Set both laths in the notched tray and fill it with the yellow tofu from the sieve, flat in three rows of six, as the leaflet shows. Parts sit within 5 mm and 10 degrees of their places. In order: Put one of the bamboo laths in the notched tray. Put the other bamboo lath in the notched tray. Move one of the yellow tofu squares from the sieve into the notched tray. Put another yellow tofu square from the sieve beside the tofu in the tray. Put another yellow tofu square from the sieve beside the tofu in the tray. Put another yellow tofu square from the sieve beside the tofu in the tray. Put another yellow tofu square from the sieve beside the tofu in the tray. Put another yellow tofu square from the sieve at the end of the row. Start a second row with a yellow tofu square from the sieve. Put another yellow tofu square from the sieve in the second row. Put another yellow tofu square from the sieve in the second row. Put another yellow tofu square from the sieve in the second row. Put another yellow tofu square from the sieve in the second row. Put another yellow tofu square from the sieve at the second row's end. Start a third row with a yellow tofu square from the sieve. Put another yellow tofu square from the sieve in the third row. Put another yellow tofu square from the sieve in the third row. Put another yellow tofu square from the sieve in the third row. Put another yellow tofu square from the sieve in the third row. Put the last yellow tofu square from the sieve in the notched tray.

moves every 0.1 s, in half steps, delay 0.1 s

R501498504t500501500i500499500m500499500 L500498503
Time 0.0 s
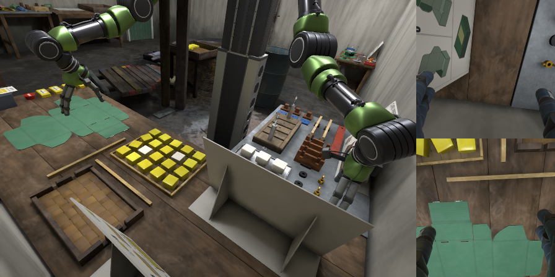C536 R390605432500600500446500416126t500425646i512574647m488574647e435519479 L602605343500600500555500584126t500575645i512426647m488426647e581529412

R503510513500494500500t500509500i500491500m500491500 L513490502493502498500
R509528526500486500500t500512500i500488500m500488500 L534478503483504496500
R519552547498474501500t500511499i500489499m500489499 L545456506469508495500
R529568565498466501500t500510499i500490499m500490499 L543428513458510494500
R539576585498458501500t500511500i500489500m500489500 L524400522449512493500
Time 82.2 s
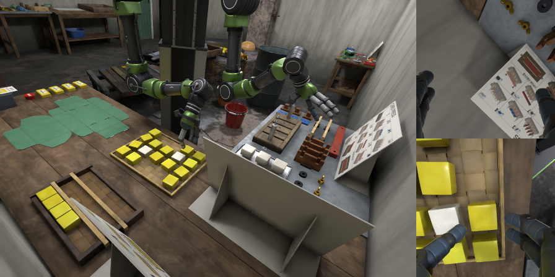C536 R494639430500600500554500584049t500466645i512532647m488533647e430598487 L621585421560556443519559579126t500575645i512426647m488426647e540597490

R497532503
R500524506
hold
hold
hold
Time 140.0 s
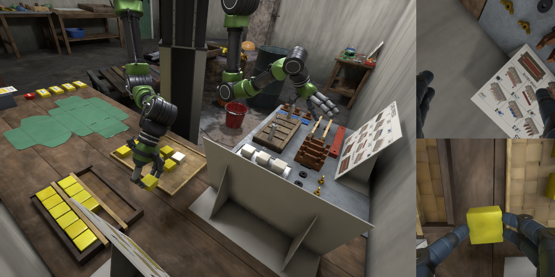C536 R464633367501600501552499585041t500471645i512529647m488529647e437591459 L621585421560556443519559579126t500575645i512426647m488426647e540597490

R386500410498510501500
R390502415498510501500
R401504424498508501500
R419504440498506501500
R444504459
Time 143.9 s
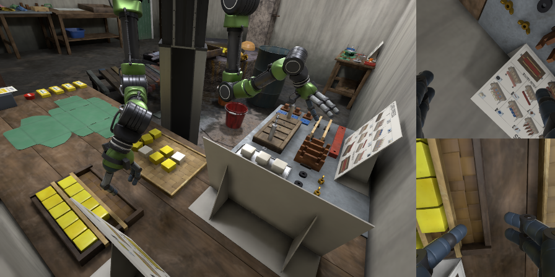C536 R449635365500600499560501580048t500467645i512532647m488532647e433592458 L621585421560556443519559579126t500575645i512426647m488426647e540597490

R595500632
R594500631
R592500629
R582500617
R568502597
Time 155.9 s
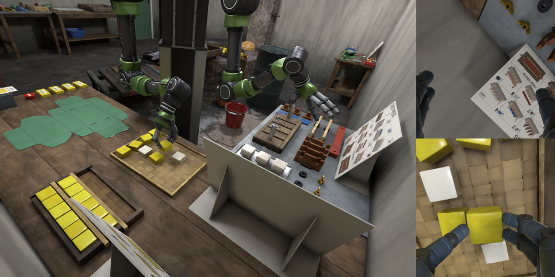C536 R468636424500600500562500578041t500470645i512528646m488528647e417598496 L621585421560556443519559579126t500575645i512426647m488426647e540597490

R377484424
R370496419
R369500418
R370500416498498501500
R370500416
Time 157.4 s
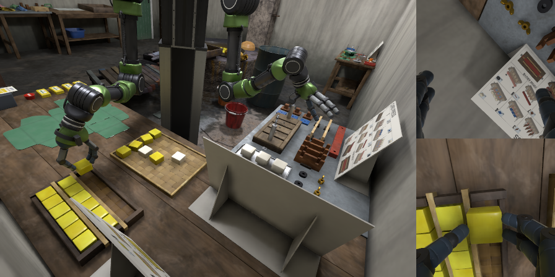C536 R405634383500600501560499580041t500470645i512528646m488528647e422597480 L621585421560556443519559579126t500575645i512426647m488426647e540597490

hold
R501510502
R503522503497500500500
R501534504
R500538503
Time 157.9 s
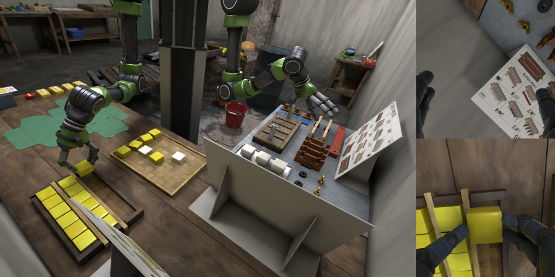C536 R405637382500600500559500580041t500470645i512528646m488528647e422597481 L621585421560556443519559579126t500575645i512426647m488426647e540597490

R498538504
R498534504
R498528504
R500520503
hold
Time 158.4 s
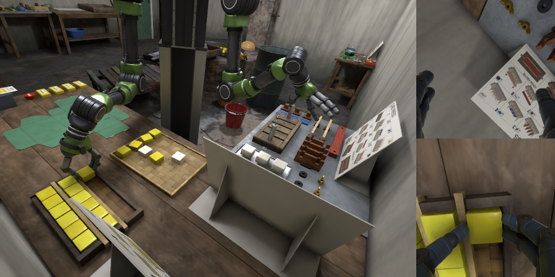C536 R405644383500600500559500580041t500470645i512528646m488528647e422598483 L621585421560556443519559579126t500575645i512426647m488426647e540597490

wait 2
Rt500505499i500496499m500496499
R498500501t500502500i500499500m500499500
Rt500499500i500501500m500501500
Rt500498500i500502500m500502500
Rt500497500i500502500m500502500
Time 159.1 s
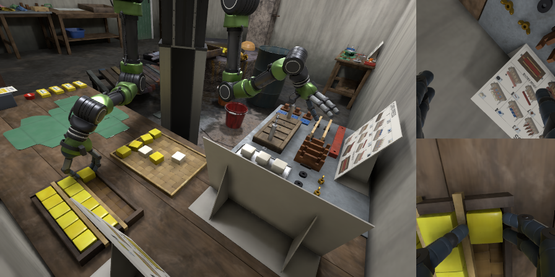C536 R405645383500600499559500580043t500469646i512529647m488529647e422598483 L621585421560556443519559579126t500575645i512426647m488426647e540597490

Rt500498500
R500494500
R501474502i500501500m500501500
R508454506
R538446523m500501500
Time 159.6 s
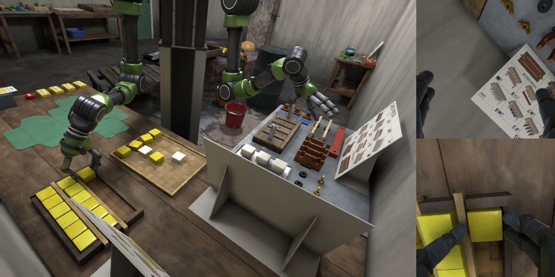C536 R405643383500600499559500580047t500467645i512531647m488531647e422598483 L621585421560556443519559579126t500575645i512426647m488426647e540597490

R573452542502502499500
R603470559
R618484567503504500500
R625494569
R626498571500504500500
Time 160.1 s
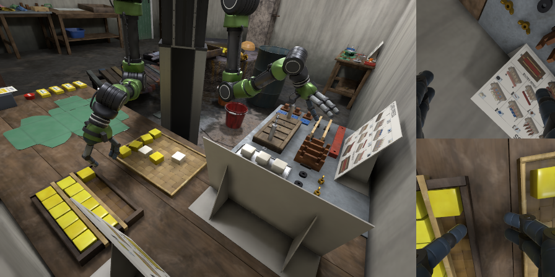C536 R420636391500600500560500580047t500467645i512531647m488531647e423598490 L621585421560556443519559579126t500575645i512426647m488426647e540597490

R626500571
R626500571502504499500
R624500568
R616500564
R599500554502502499500
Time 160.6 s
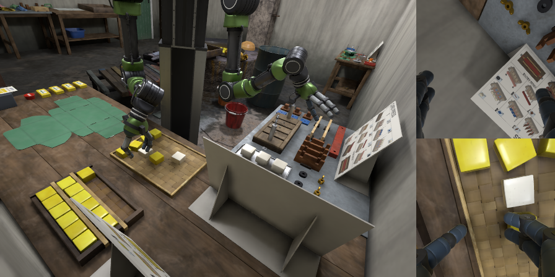C536 R450636407499600500562501578047t500467645i512531647m488531647e421598495 L621585421560556443519559579126t500575645i512426647m488426647e540597490

R576502543
R546502526502502499500
hold
hold
R500498503
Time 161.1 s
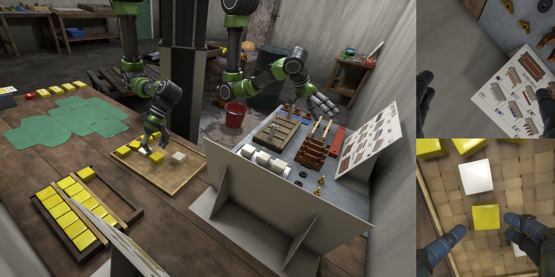C536 R462636414499600500563500577047t500467645i512531647m488531647e421598493 L621585421560556443519559579126t500575645i512426647m488426647e540597490

hold
hold
R500518500t500499500i500502500m500502500
R500536500500502497500
R500546500
R498542501t500499500
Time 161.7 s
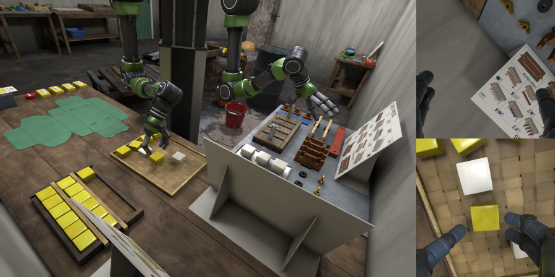C536 R463638414500600501564499577049t500466645i512532647m488533647e421598493 L621585421560556443519559579126t500575645i512426647m488426647e540597490

R500532503
R500522503
R500512503
hold
hold
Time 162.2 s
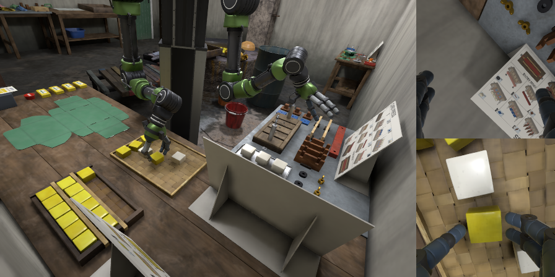C536 R463645414501600501564499577050t500466645i512533647m488533647e420598494 L621585421560556443519559579126t500575645i512426647m488426647e540597490

hold
Rt500504500i500496500m500495500
Rt500505500i500495500
Rt500505500i500495500m500494500
Rt500505500i500495500m500494500
Rt500501500i500499500m500498500
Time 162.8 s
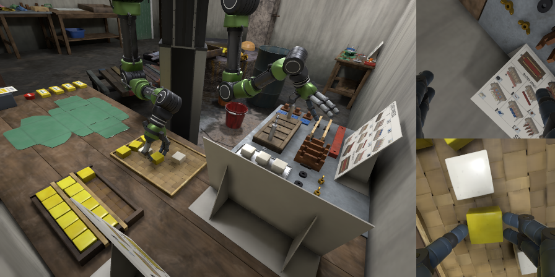C536 R463645414501600501564499577042t500469646i512529647m488529647e420598494 L621585421560556443519559579126t500575645i512426647m488426647e540597490

Rt500504499i500497499m500497499
R498496501t500507498i500495499m500495498
R498476501
R496452498t500507499i500495499m500494499
R476434481498498501500t500507499
R450432464i500494499
